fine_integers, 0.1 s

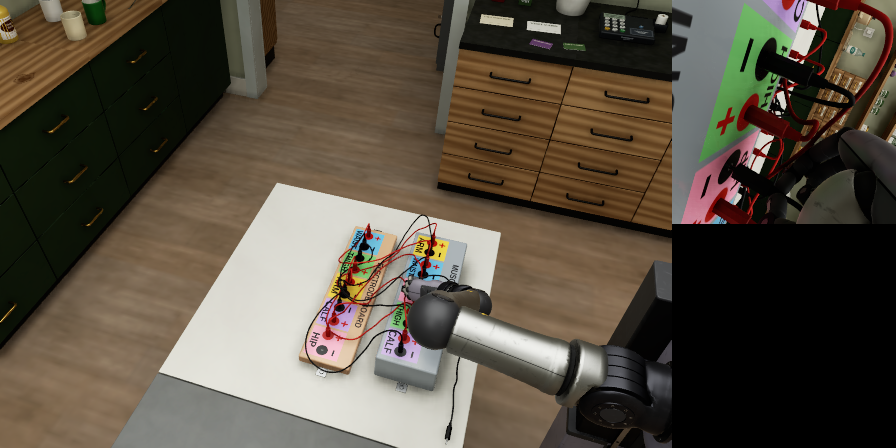R -272 -513 113, -80 -27 -53, 31 -95 0, 0, tips 15 31 89, 16 45 91, 5 37 59, -8 34 53. Base. Camera 646 -417 1185, -68 -22 -69, -32 95 1
-27237,-51330,11334,25872,4149,-14273,0,1470,3124,8938,1575,4537,9071,529,3675,5911,-840,3388,5258,0,0,0

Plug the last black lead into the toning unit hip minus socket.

-27169,-51265,11130,25876,4149,-14267,0,1570,3924,8538,1775,3737,8671,529,3675,5610,-840,3388,5058,15,1,0
